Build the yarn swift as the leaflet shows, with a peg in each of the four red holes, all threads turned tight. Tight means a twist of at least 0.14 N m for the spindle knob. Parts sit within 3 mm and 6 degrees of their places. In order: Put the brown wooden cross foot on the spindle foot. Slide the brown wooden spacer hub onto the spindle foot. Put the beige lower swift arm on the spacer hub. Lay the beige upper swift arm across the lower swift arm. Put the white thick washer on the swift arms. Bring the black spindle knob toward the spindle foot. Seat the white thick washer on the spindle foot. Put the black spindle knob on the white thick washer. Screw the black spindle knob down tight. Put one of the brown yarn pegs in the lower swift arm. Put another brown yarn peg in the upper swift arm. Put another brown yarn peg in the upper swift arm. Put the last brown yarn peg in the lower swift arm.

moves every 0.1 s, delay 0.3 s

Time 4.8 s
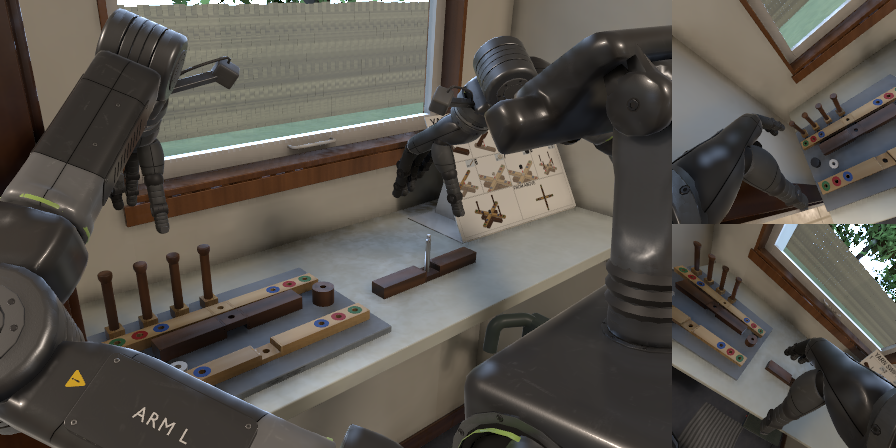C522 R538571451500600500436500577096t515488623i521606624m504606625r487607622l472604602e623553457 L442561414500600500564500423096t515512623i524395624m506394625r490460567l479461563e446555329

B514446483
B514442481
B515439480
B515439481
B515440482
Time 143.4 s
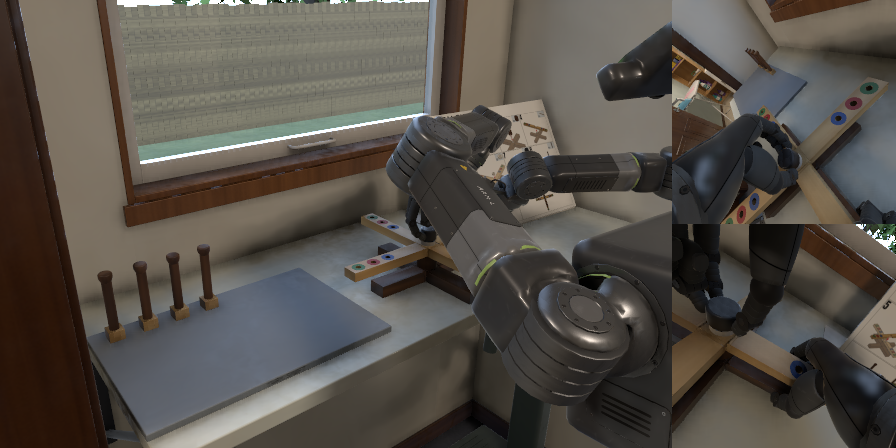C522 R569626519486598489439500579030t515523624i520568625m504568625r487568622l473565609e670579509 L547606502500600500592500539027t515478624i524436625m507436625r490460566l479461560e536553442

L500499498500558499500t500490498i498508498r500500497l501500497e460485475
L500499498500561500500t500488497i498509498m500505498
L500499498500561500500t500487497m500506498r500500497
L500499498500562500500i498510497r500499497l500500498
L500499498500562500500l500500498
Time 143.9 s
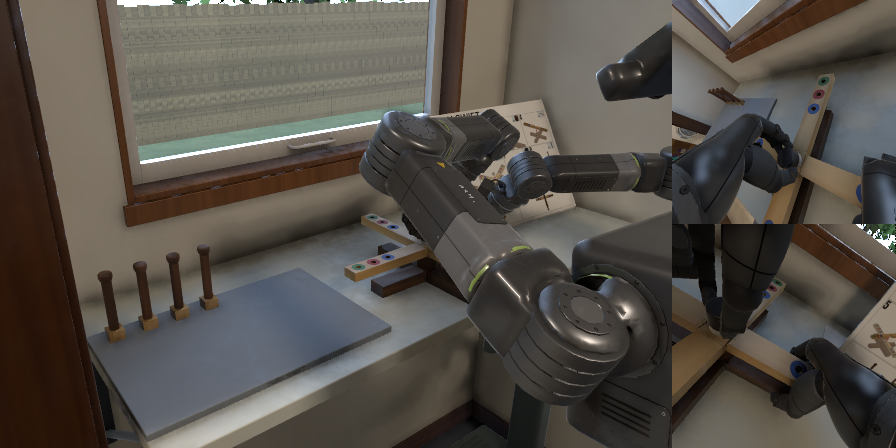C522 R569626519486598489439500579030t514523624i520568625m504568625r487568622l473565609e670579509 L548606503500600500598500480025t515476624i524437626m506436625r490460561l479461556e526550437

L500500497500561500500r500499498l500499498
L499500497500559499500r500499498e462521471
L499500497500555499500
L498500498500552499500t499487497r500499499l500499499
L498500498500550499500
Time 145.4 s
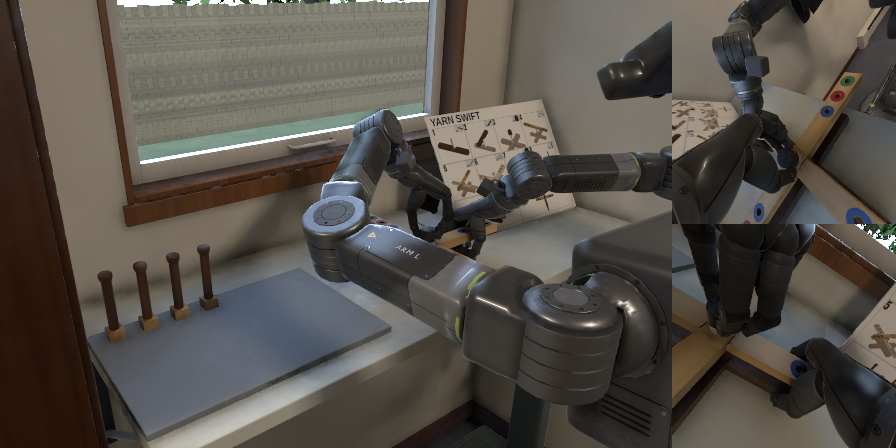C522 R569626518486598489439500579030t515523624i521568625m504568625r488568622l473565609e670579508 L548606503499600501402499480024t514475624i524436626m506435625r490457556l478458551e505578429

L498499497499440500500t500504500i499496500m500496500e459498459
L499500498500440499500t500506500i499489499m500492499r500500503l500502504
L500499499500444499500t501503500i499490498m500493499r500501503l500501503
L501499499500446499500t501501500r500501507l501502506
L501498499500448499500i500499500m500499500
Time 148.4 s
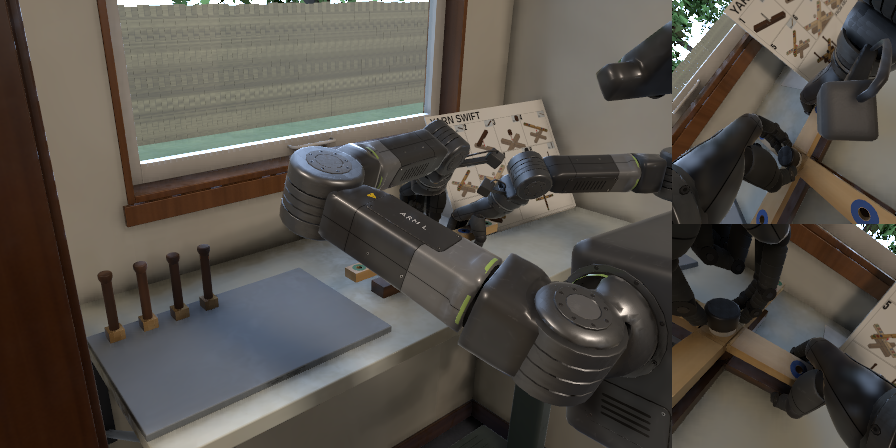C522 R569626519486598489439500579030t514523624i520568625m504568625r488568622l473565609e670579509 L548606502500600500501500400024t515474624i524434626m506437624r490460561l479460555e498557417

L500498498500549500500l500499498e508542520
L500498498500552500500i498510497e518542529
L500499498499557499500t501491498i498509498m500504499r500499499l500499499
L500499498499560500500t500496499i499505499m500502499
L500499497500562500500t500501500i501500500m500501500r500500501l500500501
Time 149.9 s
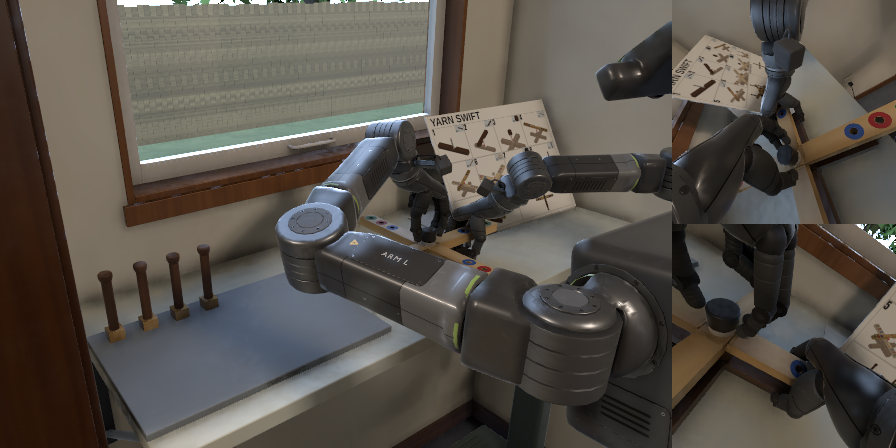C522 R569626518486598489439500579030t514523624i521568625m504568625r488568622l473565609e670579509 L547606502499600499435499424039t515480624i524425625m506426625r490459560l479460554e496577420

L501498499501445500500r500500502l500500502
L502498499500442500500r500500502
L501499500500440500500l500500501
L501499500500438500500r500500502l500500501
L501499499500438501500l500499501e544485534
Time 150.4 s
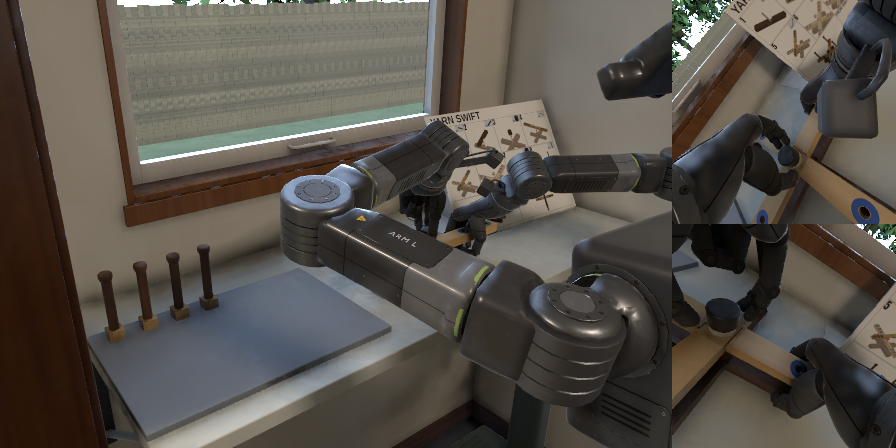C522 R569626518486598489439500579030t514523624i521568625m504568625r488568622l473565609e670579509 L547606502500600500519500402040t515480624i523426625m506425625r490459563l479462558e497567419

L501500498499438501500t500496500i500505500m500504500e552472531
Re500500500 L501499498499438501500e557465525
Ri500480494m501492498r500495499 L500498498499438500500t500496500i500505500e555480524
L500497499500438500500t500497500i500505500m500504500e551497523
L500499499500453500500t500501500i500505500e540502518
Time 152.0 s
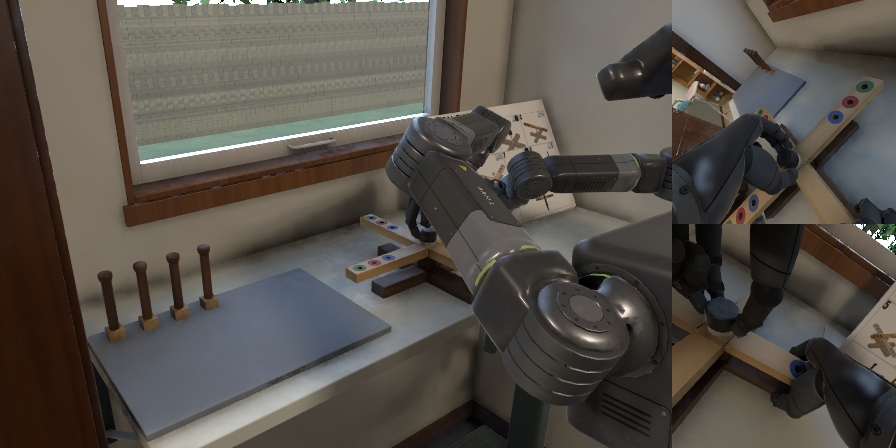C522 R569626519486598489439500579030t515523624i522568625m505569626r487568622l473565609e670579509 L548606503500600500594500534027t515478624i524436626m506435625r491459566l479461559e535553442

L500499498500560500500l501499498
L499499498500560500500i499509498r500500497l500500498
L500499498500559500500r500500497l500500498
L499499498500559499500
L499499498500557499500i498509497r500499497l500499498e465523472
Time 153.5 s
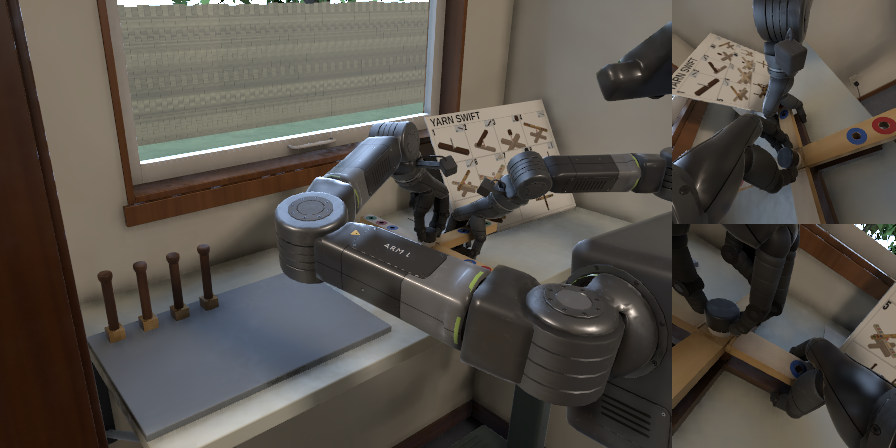C522 R569626518486598490439500579030t515523624i522568625m505569626r487568622l473565609e670579509 L548606503499600501425500433024t516475624i524436626m506436625r490458556l478459551e496574420

L499499498499493499500t500502500i500499500m500499500
L498500498499458500500t500502500i499499500m500498500e469500471
L498499497500443500500t500503500i500498500m500497500
L499499498500441499500t499506500i499490499m500491499r499500503l501502502
L500499499500443499500t499504500i499490499m500491499r499501503l501502505
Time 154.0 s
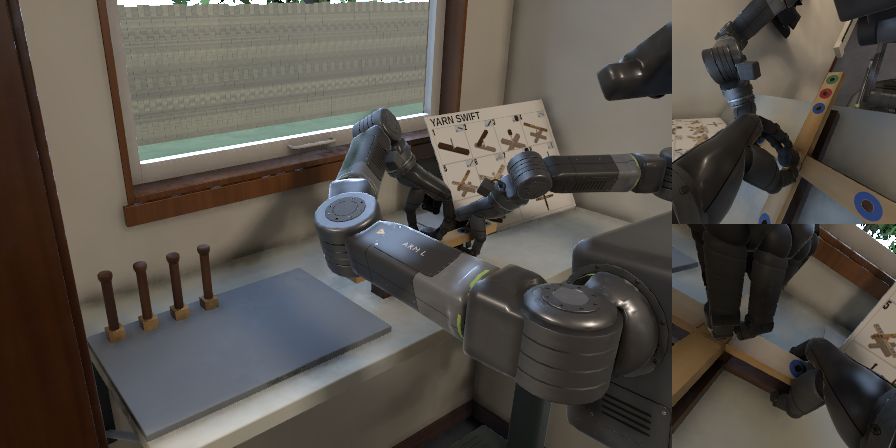C522 R569626519486598489439500579030t515523624i522568626m505569626r487568622l473565609e670579509 L548606503500600500400500491028t516477624i524434626m506435626r491458556l478459551e507578432

Rt503533488m500491497r501494498 L501499499500446499500t499501500i499491498m500493499r499501507l500501504
L501499499500447499500i500499500m500499500l500501503
L501499499500447500500i500502500e503483500
L501499499500445500500m500502500r500500502l500500502
L501498499501443500500i500502500r500500502l501500502
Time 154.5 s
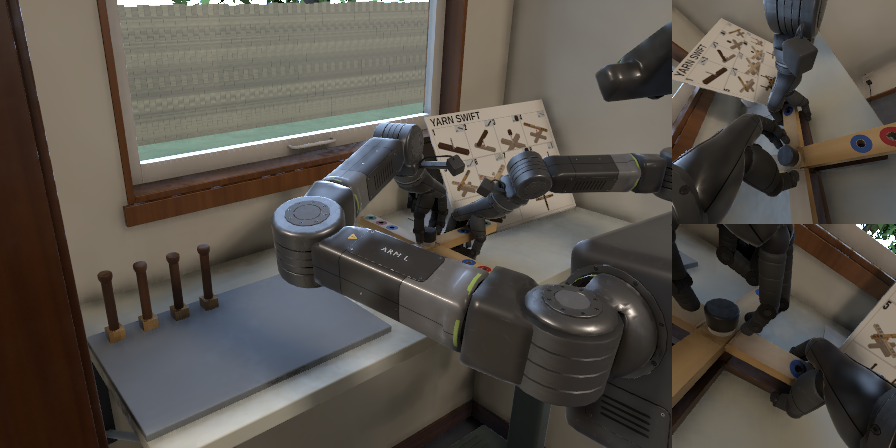C522 R569626519486598489439500579030t515523624i522568626m505569626r487568622l473565609e670579509 L547606502499600499448499414043t515482624i523423625m506424625r490459559l479461555e494573417

L501499499500440500500r500500502
L501499499500439500500r500500502l501500502e537480533
L501499500500439501500l500500502
L500499499499440501500t500498500i500502500m500502500r500500501e548476532
Re499502500 L500500498499439500500t500496500i500504500m500505500e554470528
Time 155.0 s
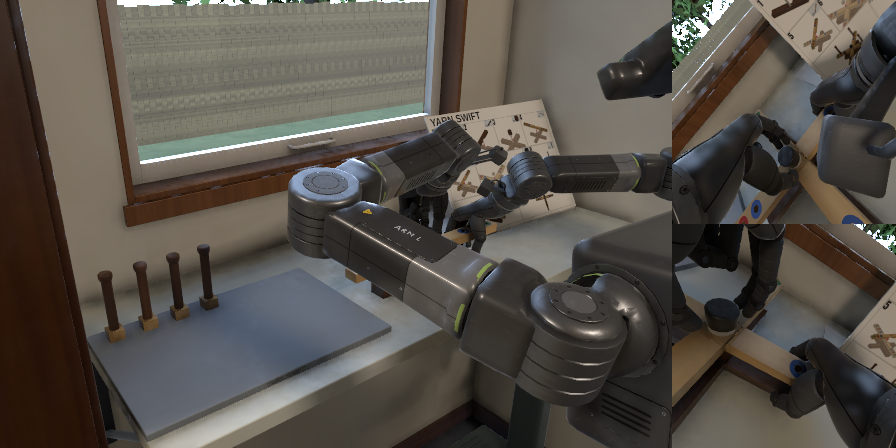C522 R569626519486598489439500579030t515523624i522568626m505568626r487568622l473565609e670579509 L547606502501600500538500408040t515481624i524426625m506425625r490460564l479461557e500564423

L500498498499439500500t500496500i500504500e554477525
L500497498499439501500t500496500i500504500m500505500
Re500500500 L500499498499443500500t500496500i500504500m500505500e547504523
L500499498500460500500t500499500i500504500m500505500
L500498499500482500500t500501500i500504500m500505500e518497505
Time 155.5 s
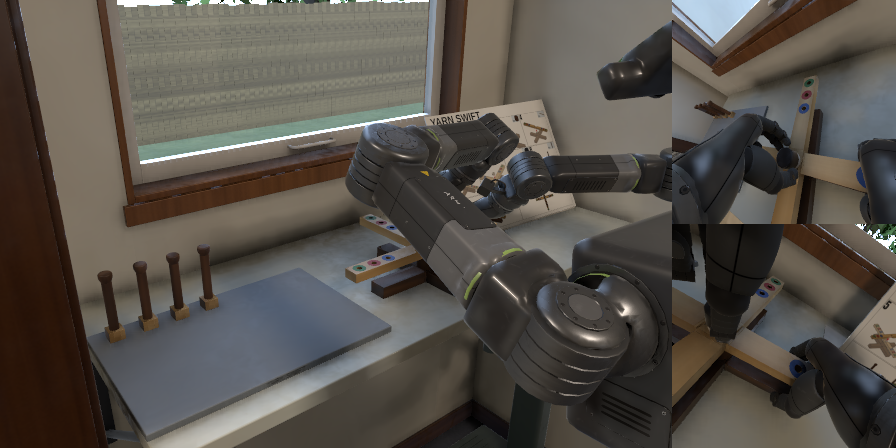C522 R569626519486598489439500579030t515523624i522568626m505568626r487568622l473565609e670580508 L547606503501600501599499484034t515478624i524429625m506429625r490460566l479461559e523553436

L499499498500496500500i500504500m500501500
Li500504500
Li500505500m500499500
L501499499500509500500t501495499i500501499m500503499e493504499
L501499499500528500500t502485497i499505498m500507497r500500498l500500498
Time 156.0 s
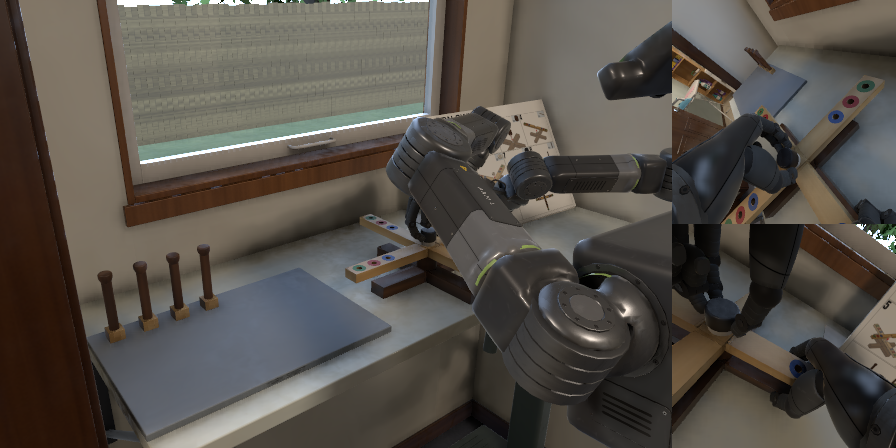C522 R569626519486598489439500579030t515523624i522568626m505568625r488568621l473565609e670580509 L547606502500600500592500539028t514477624i524435625m506435626r490460566l479461559e536553442

L500499499500544500500t502483496i499507497m500509497r500500497l501500497
L500498498500550500500t501482495i498510497m499510496e467485478
L499498498500552500500t501479494i498512497m499511496r500500497l501499497
L500498498500552500500t501477493i498512496m499512495r500500497
L499498498501551500500t501474492i498514496m500513495l501499498
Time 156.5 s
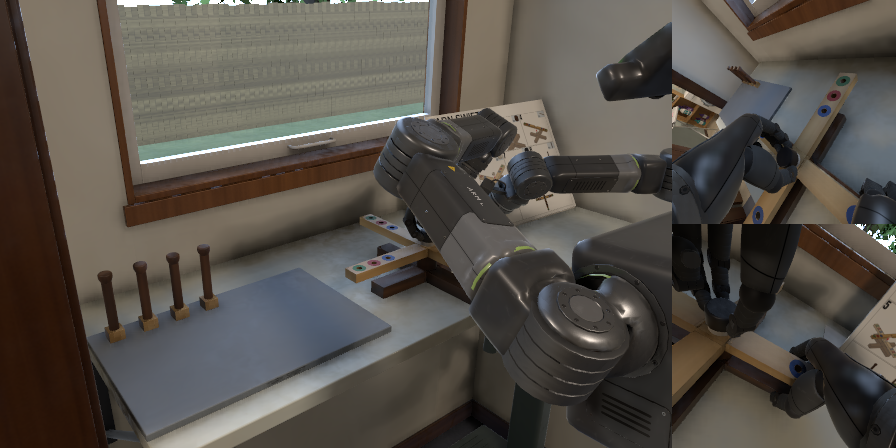C522 R569626519486598489439500579030t515523624i522568626m505568625r488568621l473565609e670580509 L548606503500600500600500509024t516475624i524436625m506435625r490460564l478461558e529552439

L499498498501551499500t501470489i498515495m500514494r500500497l500500498
L499498498500543500500t501467487i498516494m500515493l500500498
L499498498500525500500t501468487r500499497l500500498
Lm499516493l500499498
Lr500499498
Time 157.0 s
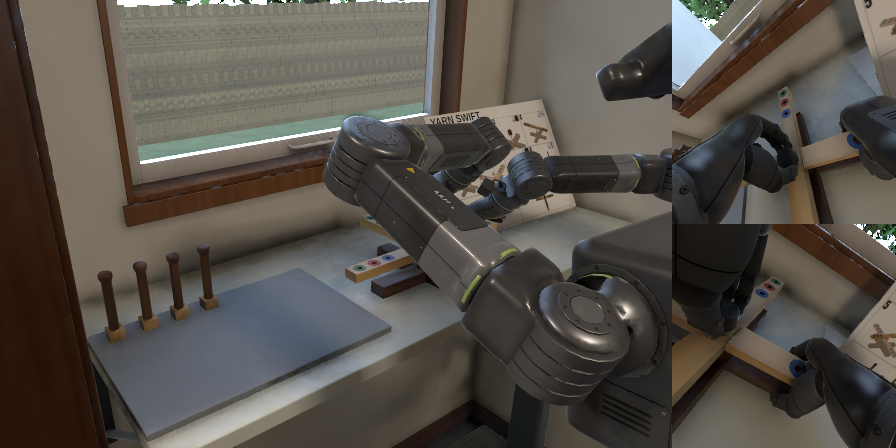C522 R569626519486598489439500579030t515523624i522568626m505568625r488568621l473565609e670580509 L548606503500600500571500429023t516474624i523437625m506436625r490460560l479460554e511550427

hold
L499498499500502500500
L499498499500520500500r500499499l500499499e487505489
L499498498500540500500
L498498498501536499500
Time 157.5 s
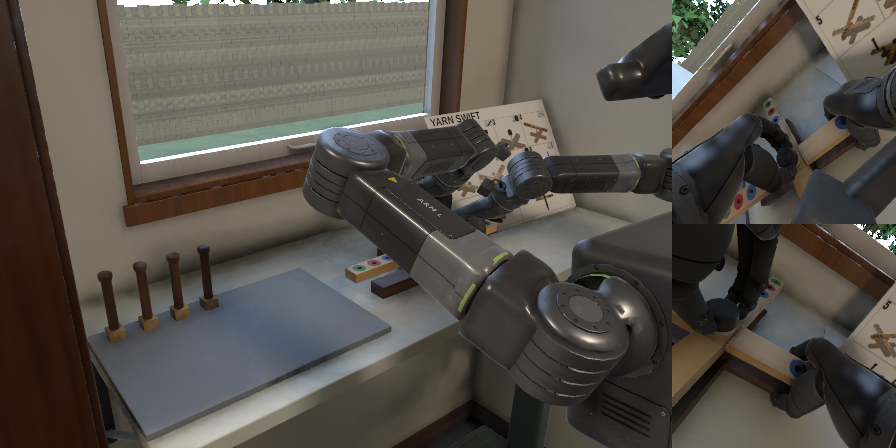C522 R569626519486598489439500579030t516523624i522568626m505568625r488568621l473565609e670580509 L548606502500600500554500416022t515473624i524437625m506436625r490459557l478459552e506552424

L498498498501519499500t501469488r499499499
hold
hold
hold
L499498499500518500500e493504493
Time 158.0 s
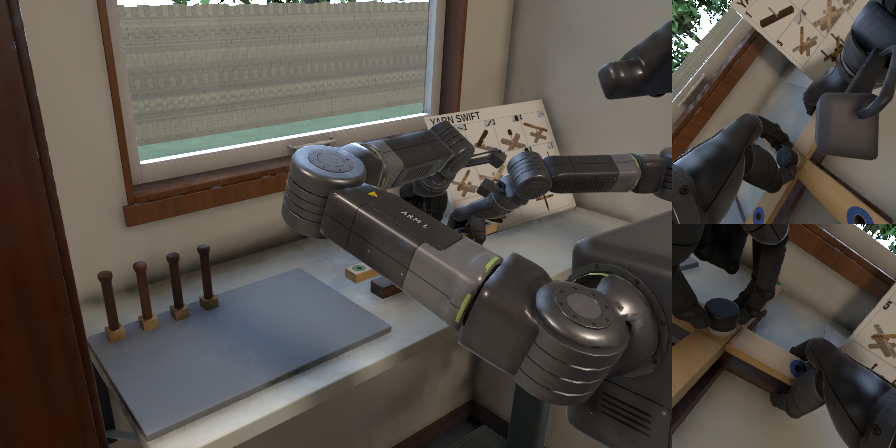C522 R569626518486598489439500579030t516523624i522568626m505568625r488568621l473565609e670579508 L548606502500600500516500401022t516473624i524437625m506436625r490458556l478458551e499557418

L499498499499537500500
L498498499500538500500
L498498499501522499500
hold
hold
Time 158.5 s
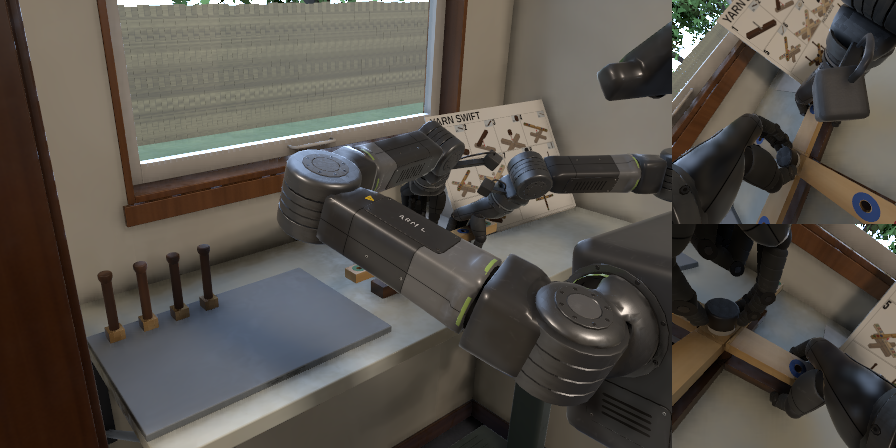C522 R569626519486598489439500579030t516523624i522568626m505568625r488568621l473565609e670580509 L548606502500600499493499400022t515473624i524437625m506436625r489457556l478458551e497559416

hold
L499498499500518500500
L499498499500536501500
L499498499500538500500t500469488r500499500
L499498499500522499500
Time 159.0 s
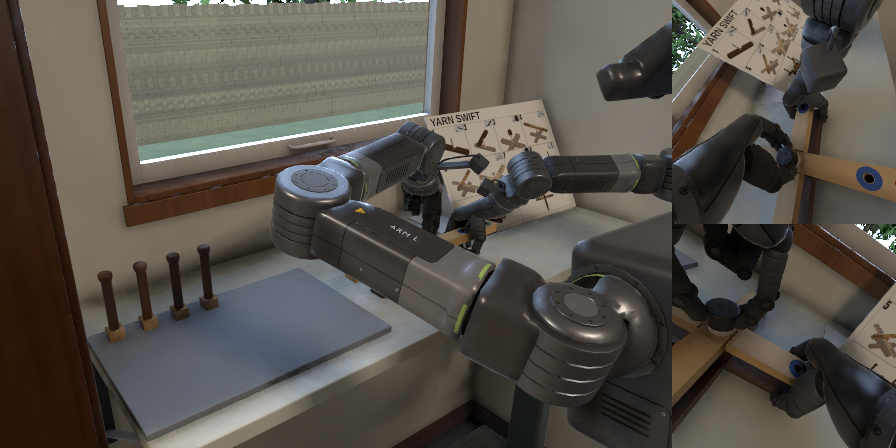C522 R569626519486598489439500579030t516523624i522568626m505568625r488568621l473565609e670580509 L548606502500600500474500404022t515473624i524437625m506436625r489457556l478458551e495562415

L499498499500508499500
hold
hold
L500498499500521501500e508525515
Rt501533488i498479492m500491496r501495499 L499498499500540501500e517536526
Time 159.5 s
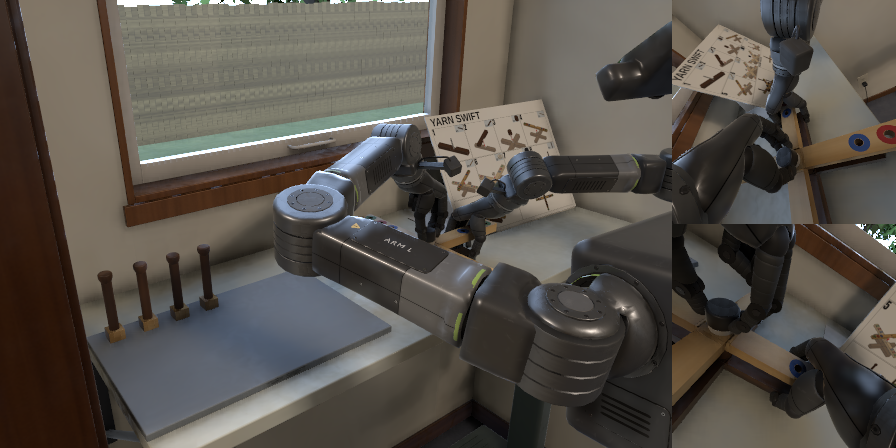C522 R569626519486598489439500579030t516523624i522568626m505568625r488568621l473565609e670580509 L548606502500600500437500422022t515473624i524437625m506435625r490457556l478458551e495569417

L500498499500538499500
L500498499500519499500
Lt501471489i497515494
Lt500479493i498511496m500513494
hold
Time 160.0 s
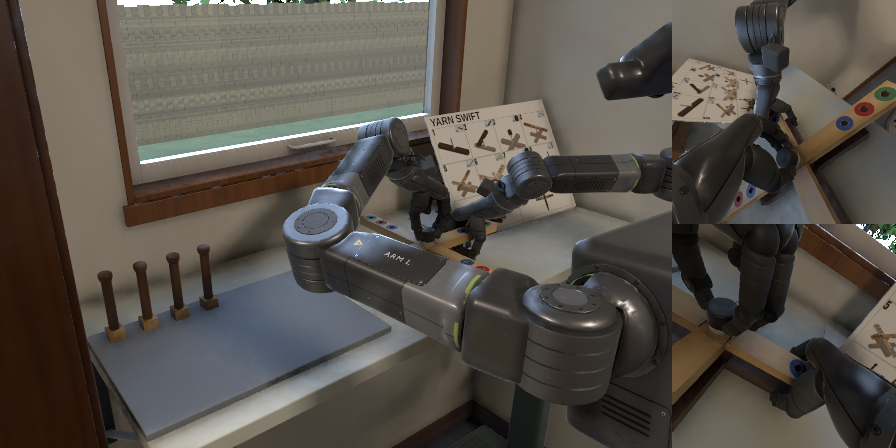C522 R569626519486598489439500579030t516523624i521568625m505568625r488567622l473565609e670580508 L548606503500600500413500450022t514473624i524437625m506435625r490457556l478458551e499579423

L500498499500508501500
L499498499500530501500
L500498499500541500500t502478494
L501498499500529499500t502475492i498512496m499515494
L501497498500512500500t502472490i498514495m499516493
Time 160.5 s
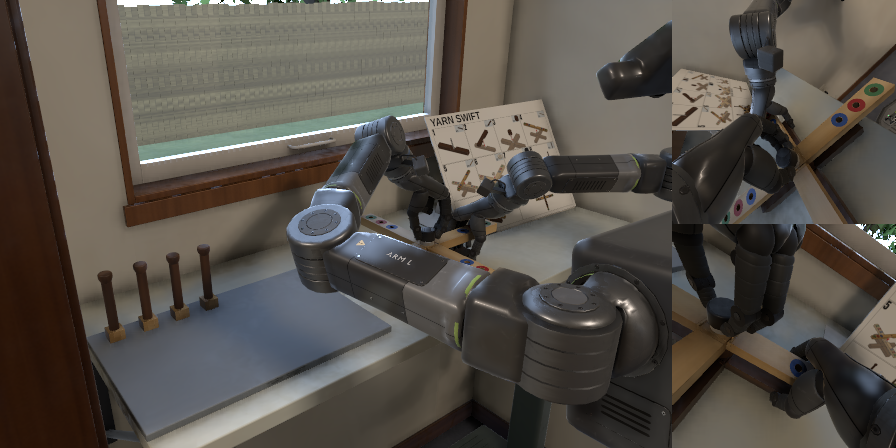C522 R569626519486598489439500579030t516523624i521568625m504568625r488567622l473565609e670580508 L548606502500600500410500457023t513474624i524437625m507435625r490457556l478458551e500579425

Lt501468487i497515494m499516492
hold
Lt501473491i498513496m500514494
Lt500488497i500506498m500506498
Lt500501500i501500500m501500500
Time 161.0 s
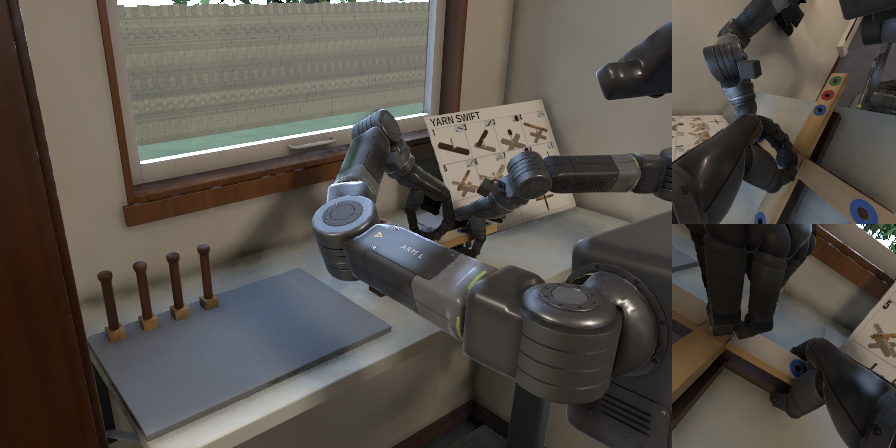C522 R569626519486598489439500579030t516523624i520568625m504568625r488567621l473565609e670580509 L548606503500600500400500494022t515474624i524437625m506436625r490457556l478458551e508579432

Rt500534488i500480493m500492497 Lt500501500i500499500m500499500
Lt500502500i500498500m500498500
Lt500502500i500498500m500498500
Lt500504500i500495500m500495500
Lt500508500i500490500m500490499r500500503l500501501
Lt500506500r500502506l501502505
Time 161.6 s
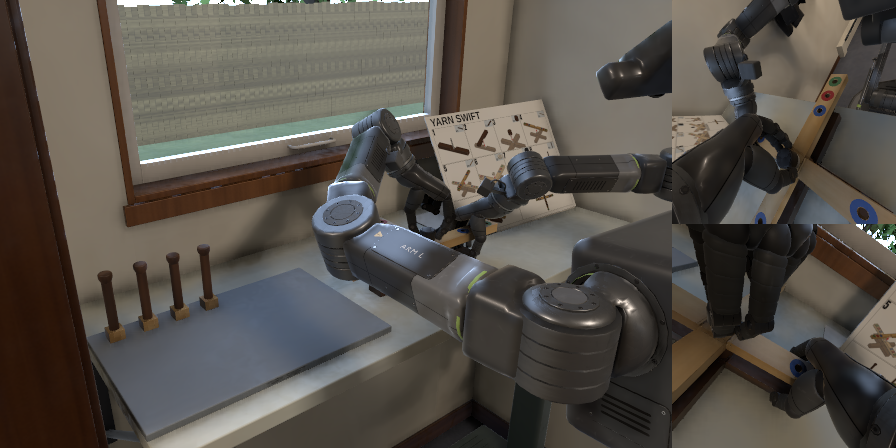C522 R569626519486598489439500580030t516523624i521568625m504568625r488567622l473565609e670580508 L548606502500600500400500494028t515477624i524434625m506433626r490457556l478458551e508579432

Lt500503500m500495500r501504505l500502504
Lr500502505l501502506
Lr500499503
L499500498500498500500r500499503l501500504
L499500499500483500500r500500502l500500502
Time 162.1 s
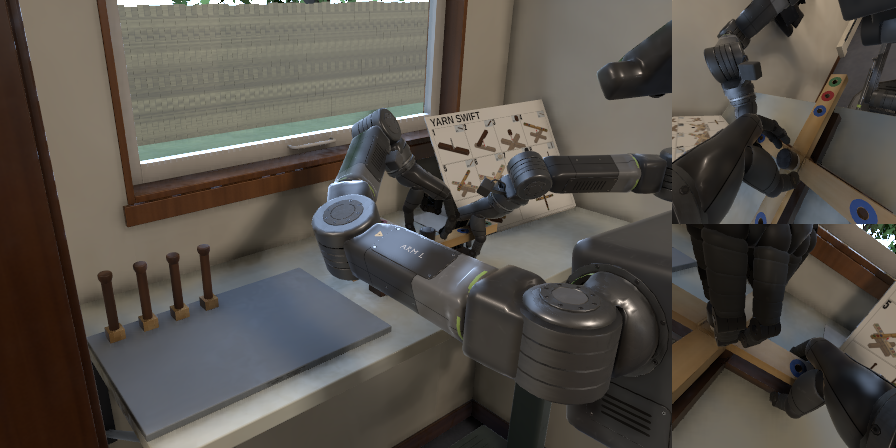C522 R569626519486598489439500580030t516523624i521568625m504568625r488567622l473565609e670580508 L548606502500600500400500494044t515483624i524425625m506423625r490459561l478460554e508579432

L499499499500463500500e473501475
L499498498500449500500r500501501l500500501
L500498497500445500500
L501499498501445500500r500500501
L501498499501447500500e487480481
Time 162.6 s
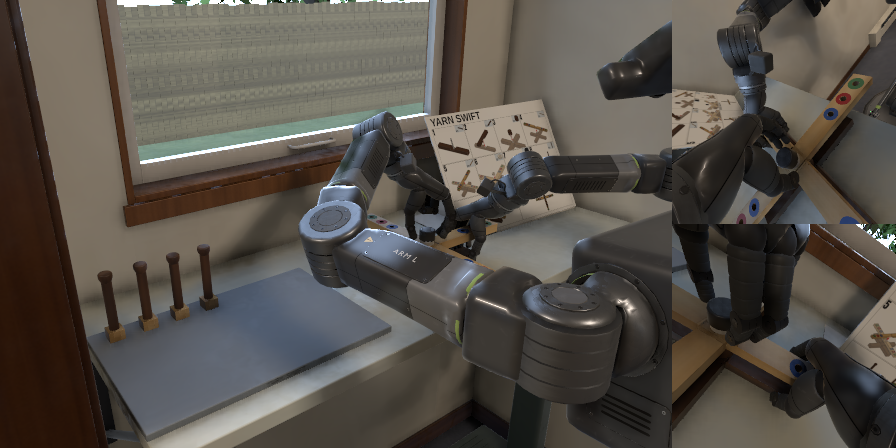C522 R569626519486598489439500580030t516523624i521568625m504568625r488567622l473565609e670580509 L547606503499600500407499464044t515483624i524424625m506424625r490459565l478461559e503579428

L501498499501449499500
L500498499501449499500
L500499499500448499500
L501499499500446500500e518477517
L501498499500454500500
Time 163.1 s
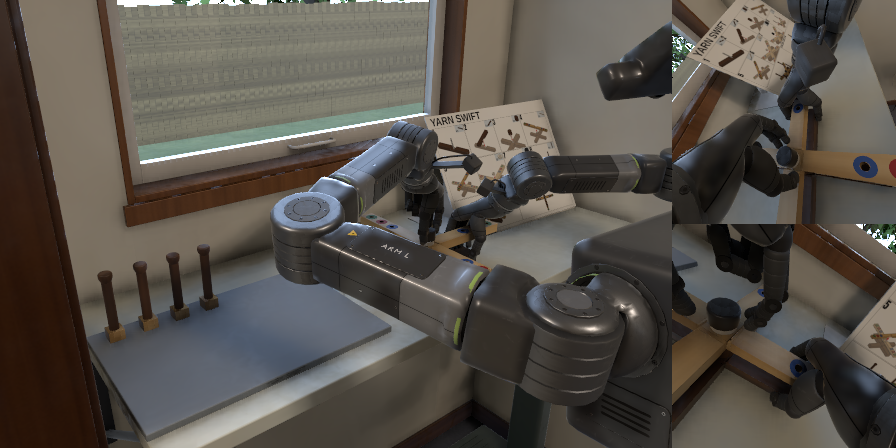C522 R569626519486598489439500580030t516523624i521568625m504568625r488567622l473565609e670580509 L547606502500600500470500404044t515483624i524424625m506424625r490460566l479461560e494572417

L501498499501473500500
Rt499534488m500492498
hold
hold
L499499500
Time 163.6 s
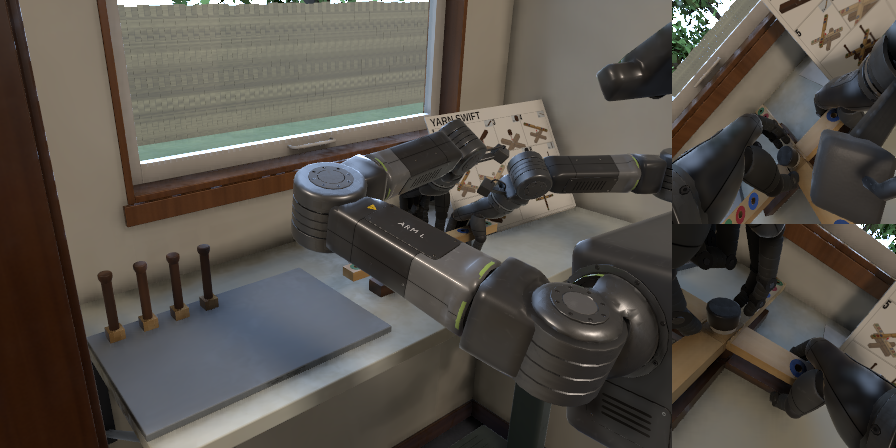C522 R569626519486598489439500580030t516523624i521568625m504568625r488567622l473565609e670580509 L548606503500600500537500407044t515483624i524424625m506424625r490460566l479461560e500563422

L499499501t500497500i500502500m500503500
L499499501t500495500i500505500m500505500
Lm500505500
Lt500496500i500505500m500505500
Lt500496500i500505500m500505500
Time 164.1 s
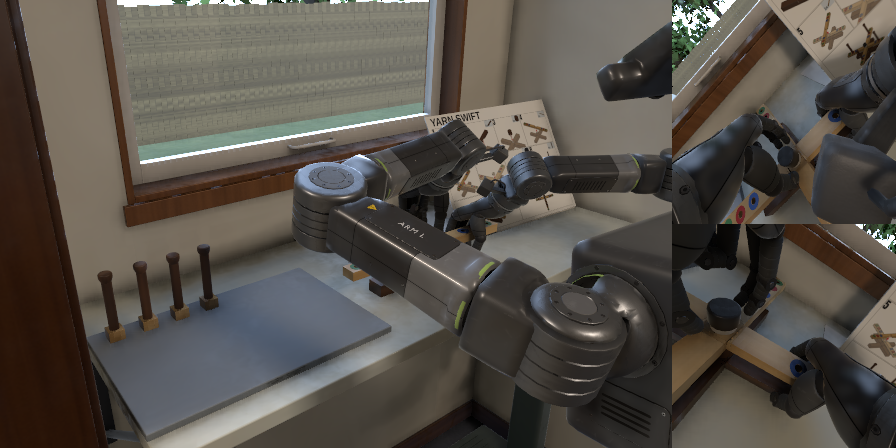C522 R569626519486598489440500580030t515523624i521568625m504568625r488567622l473565609e670580509 L547606503500600500537500407043t515483624i524424625m506424625r490460566l479461560e501563423

L500499499m500505500
Lt500496500i500504500m500505500
Lt500496500i500505500m500505500
Lt500501500m500500499
Lt501493498i499503499m500504498
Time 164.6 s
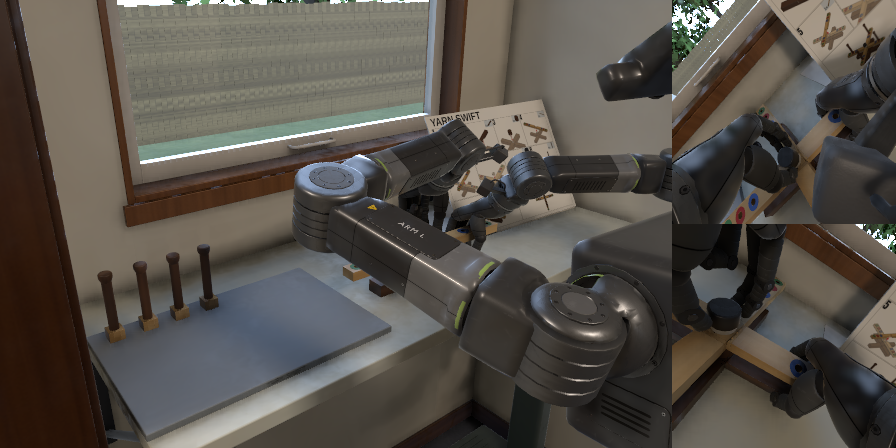C522 R569626519486598489440500580030t515523624i521568625m504568625r488567622l473565609e670580509 L547606503500600500537500407029t515476624i524432625m506433625r490460566l479461560e501563423

Lt502479494i498508497m500509496r500500497l500500498
Lt503473492i498510497m500512496l501500497
L500499498500502500500t502475493i498511497r500500497
L500498499500514500500m499512496r500500497l501499497
L500499499499528500500i498512496r500500497
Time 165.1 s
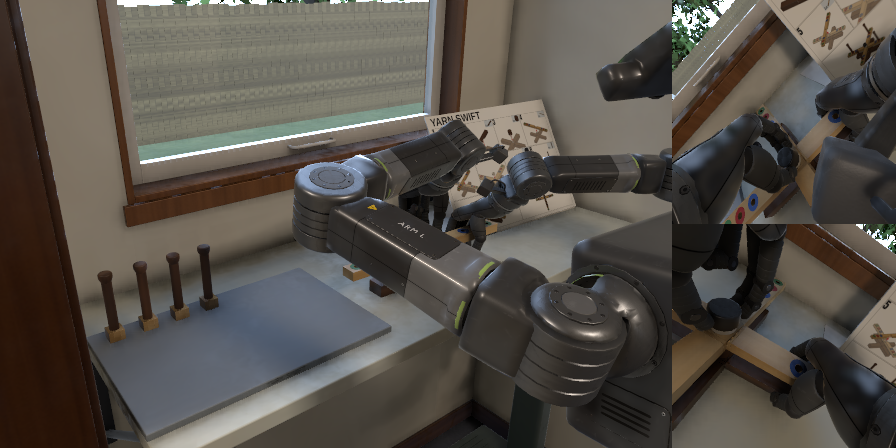C522 R569626519486598489439500580030t515523624i521568625m504568625r488567622l473565609e670580509 L547606503500600500537500407025t515474624i524435625m506435625r490460565l478461559e501564423

L500499499500537500500l500500498e486512486
L500498499500537500500t499473491i499513496m500513495r500500497l500500498
L500498499501524500500t497470488i499515495m500513494l500500498
L501498499501511500500t496467486i498517494m500514494r500499497l500499498
Lt494467486l500499498
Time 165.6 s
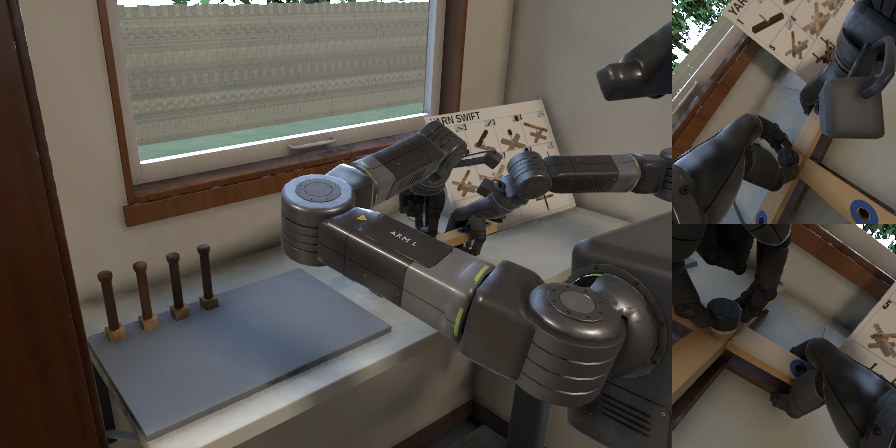C522 R569626519486598489440500580030t515523624i521568625m504568625r488567622l473565609e670580509 L547606503500600500501500400022t520473624i523435625m505437625r490460561l479460555e497567419

L501498499t494468487l500499498
Lt493468487r500499499
L501498499500511500500
L501499499499529500500t492468486r499499499l500499499
L500498499500534499500
L500498499500523499500t491468486r499499499
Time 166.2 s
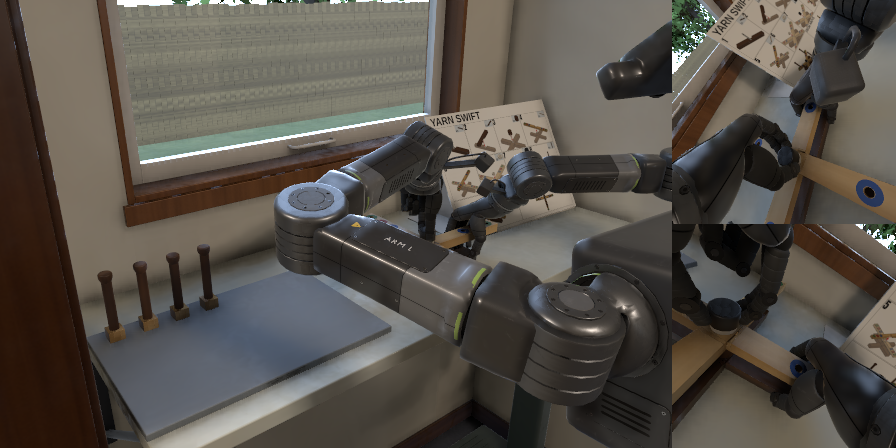C522 R569626519486598489440500580030t515523624i521568625m504568625r488567622l473565609e670580508 L547606503500600500486500401021t521472624i523435625m505437625r490459557l478459552e495569417

Lt488468486m501512494
L502498498t485469486i499518494
hold
Rt499526492i499485495m501494498r500496499 Lt490475491i499514496m501509496
Rt499509498i500495499m500498499r500499500 Lt495492498i500505499m501503499
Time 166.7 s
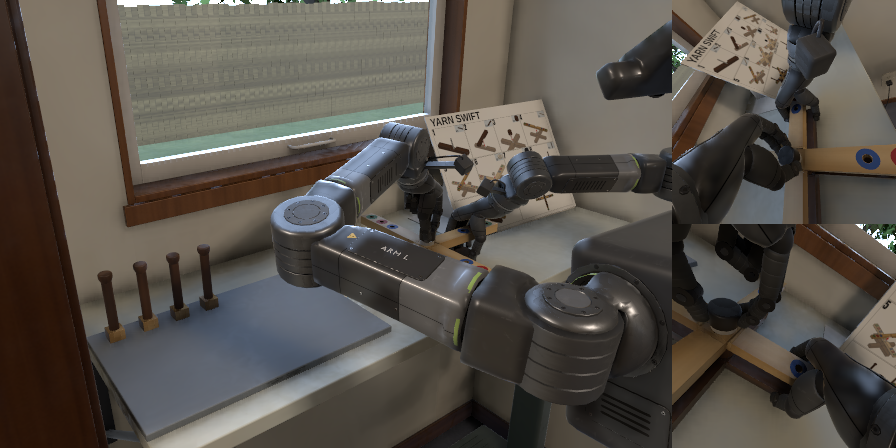C522 R569626519486598489440500580030t515523624i521568625m504568625r488567622l473565609e670580508 L547606503500600500454500411020t524471624i522434625m504439624r489457556l478458551e494573417

Rt500499500i500501500m500501500r500501500l500501500 Lt500501500i499500500m500499500
Rt500499500r500502500l500502500 Lt499501500i500499500
Rt500499500i500502500m500502500r500502500l500503500 L501498498500501500500t499502500i500498500m500498500
Rt500499500i500502500m500503500r500503500l500503500 Lt499502500i500498500m500498500
Rt500495500i500506500m500506500r500506500l500507500 Lt498505500i500494500m500493500r500501501l500501501
Rt500490499i500511500m500510500r500511500l501513500 Lt494509500i500491500m501487500r500501502
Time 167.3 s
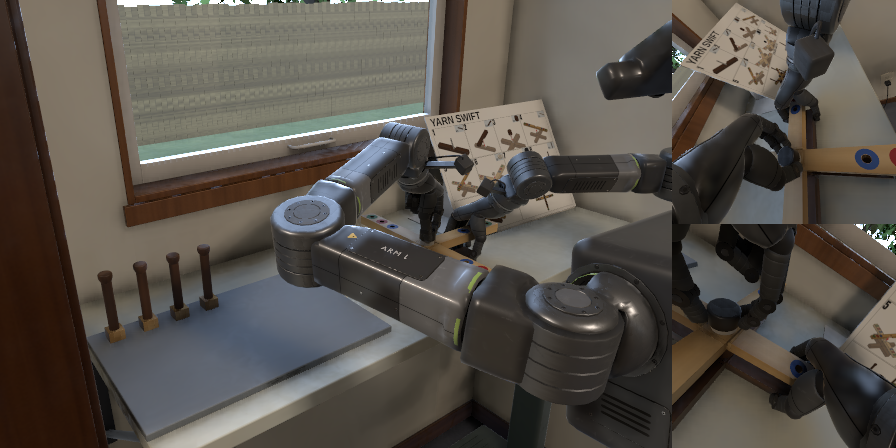C522 R569626519486598490439500580034t515520625i521569625m504569625r488568622l473566609e670580508 L547606503500600500453500412024t525474624i522433626m504436625r489457556l478458551e494573417

Rt500490500i500512500m500512500r500512500l500514500 Lt493508501i501493500m502487500r500502506l501502505
Rt500494500i500508500r500509500 Lt493505500i501497500m502493500r500501504l501501503
Rm500504500l500505500 Lm501499500l501501506
Rl500504500 Lt497500500r500500502
Rt500501500 L500497499l501501504
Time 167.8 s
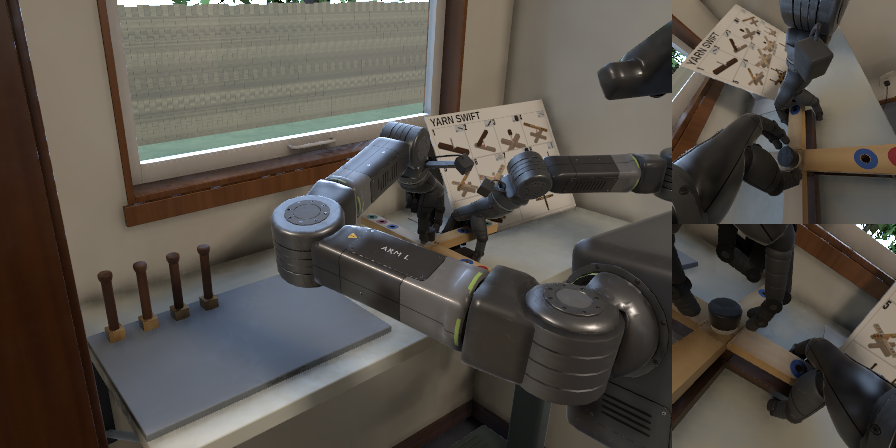C522 R569626519486598489439500579056t515511624i521581625m504581625r488581622l473581609e670580508 L547606503500600500453500412044t519483625i523424626m506423625r490459560l478460554e494573417

L500486498r500500502l500500502
L497473497500499500500t499497500i500503500m500503500r500500504l500500502
L484469491500494500500t500496500i500502500m500501500l500500501e495482489
R500496499 L468474485500489500500t501485498i500508499m500507499r500500501l501500499
R500484499 L453484478500484500500t500497500i500502500m500503500r500500501l501500500
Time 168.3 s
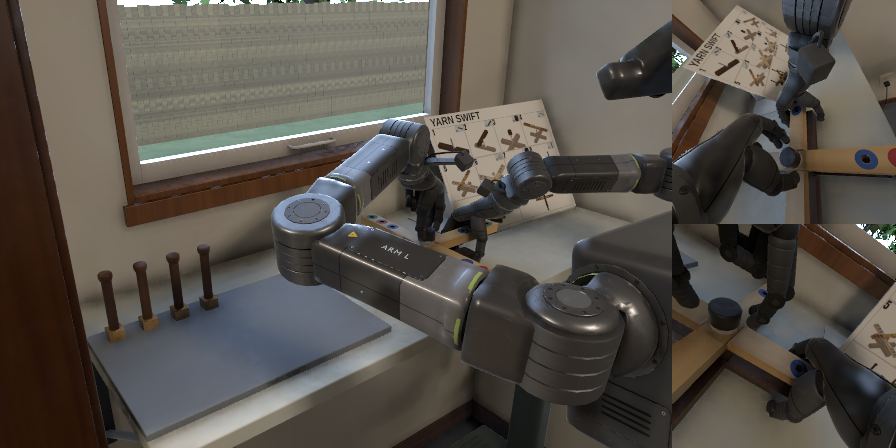C522 R569626519486598489439500579058t515510624i521583625m504583625r488583622l473586609e670580508 L547603503500600500453500412045t515483625i524424626m506423625r490459563l478461559e495573417

R500470499 L446491475500482500500t500490498i500506499m500506499r500500499l501500499
R500454498 L443496474500481500500t499505501i500499501m500500501r500500501l500500501
R501444498e497473498 L444497474500481500500i500499500e483499461
R505439499e499471497 L444497474500481500500
R512440500e504472495 L445497474500481500500m500499500
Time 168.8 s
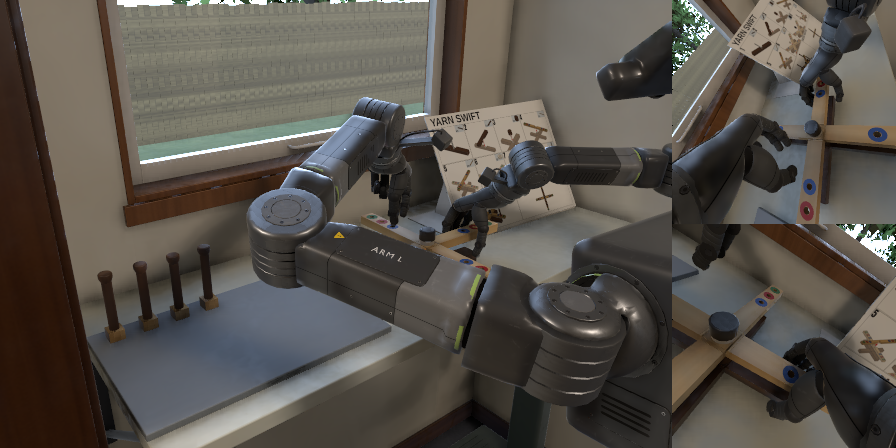C522 R569621519486598489439500579058t515510624i521583625m504583625r488583622l473586609e670578508 L531595496500600500470500404030t515474624i524430625m506429625r490460566l479461559e488567406

R523445501501500498500 L445497474499481501500
R533449502502500497500 L445497474499481501500
R542456503503501496500 L445497475500481500500
R548460504503501496500 L444497475500480500500
R550462504503501496500 L444497475500480500500
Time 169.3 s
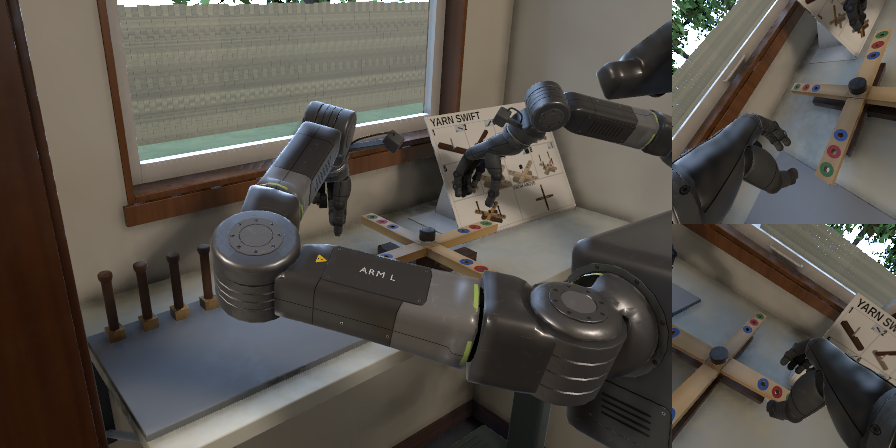C522 R573593519486599490439500580058t515510624i521583625m504583625r488583622l473586609e672565507 L503594484500600500502500400035t515478625i524429625m506428625r490460566l478461560e482567387

R550463503503500496500 L445496474500481501500e498500478
R550463503503501496500 L444496474500481501500e499498479
R550464503503501496500 L444496474500481501500
R549464504502501496500e522491486 L444497475500481500500
R547466503502500495500 L445498475499481500500
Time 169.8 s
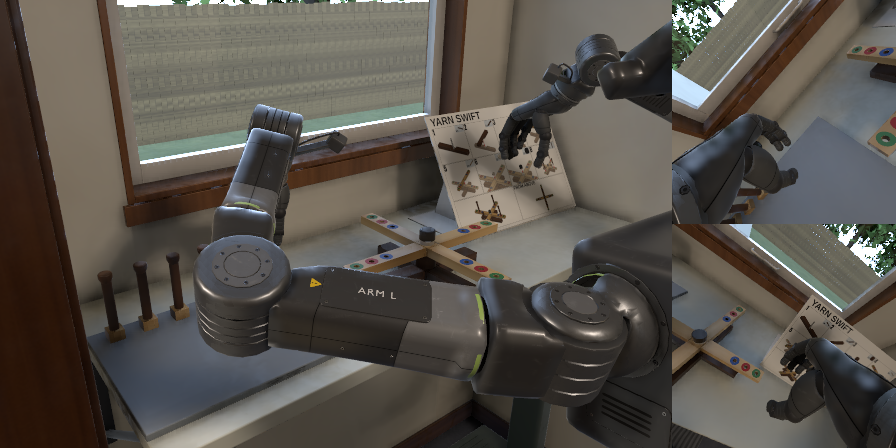C522 R598572521493600496440499580058t515510624i521583625m504583625r488583622l473586609e685560501 L473592470500600500538500407035t515478625i524429625m506428625r490460566l478461560e479569374

R539471503502500496500 L445498475499481500500
R528479502502500497500 L445497475500481501500
R515489501 L445497475500481501500
L444497474500480501500e500494503
R501498499 L446497475500481501500
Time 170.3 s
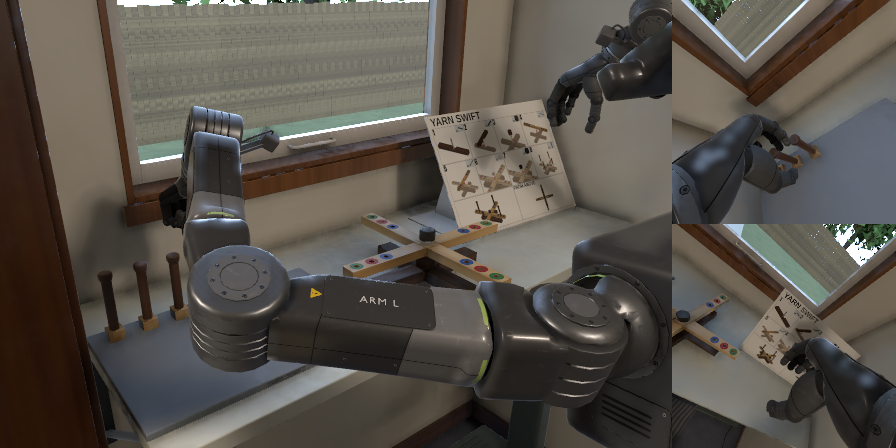C522 R620556523499600500441500581058t515510624i521583625m504583625r488583622l473586609e696556495 L446591458501600500565499424035t515478625i524429625m506428625r490460566l478461560e479570368

L447496475500482501500
L458497480500485501500
L470497486500489501500
L485498493500494501500
L495498497
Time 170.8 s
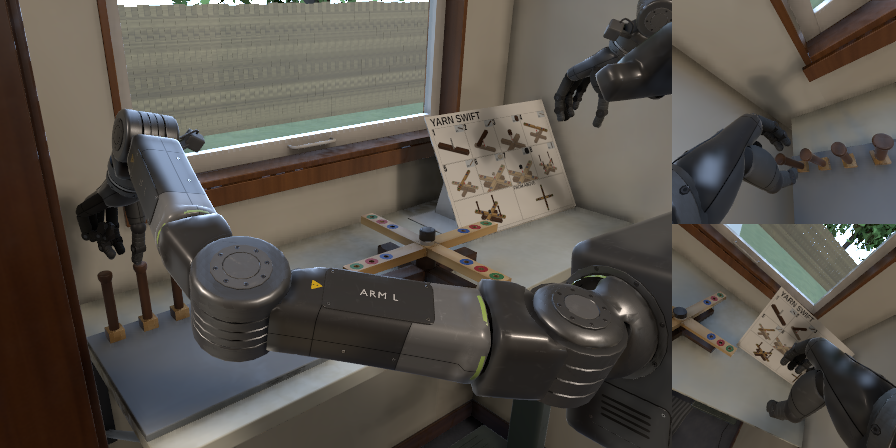C522 R622555523500600500441500581058t515510624i521583625m504583625r488583622l473586609e696556494 L418591446501600500586499448035t515478625i524429625m506428625r490460566l478461560e479568370

hold
hold
hold
hold
R502500500 L502498501
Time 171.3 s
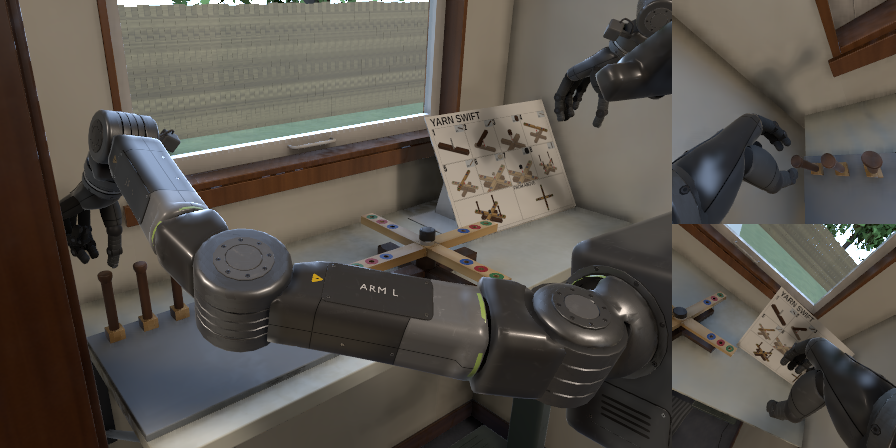C522 R622555523500600500441500581058t515510624i521583625m504583625r488583622l473586609e696556494 L412590444500600500589500455035t515478625i524429625m506428625r490460566l478461560e480567373

hold
L502498501
R502499499
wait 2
L501512499
L501525499t500496500i500502500m500503500
L501537498t500495500i500504500m500505500
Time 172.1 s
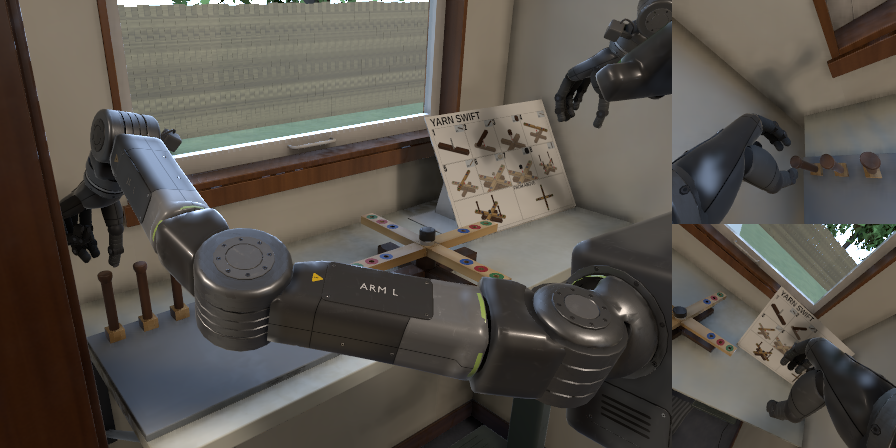C522 R622555523500600500441500581058t515510624i521583625m504583625r488583622l473586609e697556494 L413590444500600500589500455035t515478625i524429625m506428625r490460566l478461560e480567374

L501539498i500504500m500505500
L501534499t500497499i500501500m500501499
L501524499t501495499i500502500m500502499r500500498l500500498e499506495
L501512500t500499500m500501500r501500500l501500500
Lt500501500r501500500
